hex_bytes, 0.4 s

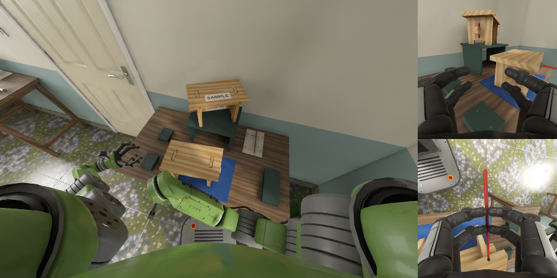R -224 675 133, -33 94 7, -92 -34 19, 0, tips 18 -9 130, 18 8 130, -18 8 131, -18 -9 131. L -385 661 358, 89 0 46, 46 -1 -89, 56, tips 18 36 136, 18 -36 136, -18 -37 147, -18 38 146. Base. Camera 835, 0 83 55, 100 0 0

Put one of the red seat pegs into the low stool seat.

74F7FB7FC800800800FFC8008008008008008008008008008008008008008008008008008008E8800800800800800800800800800800800800800800800
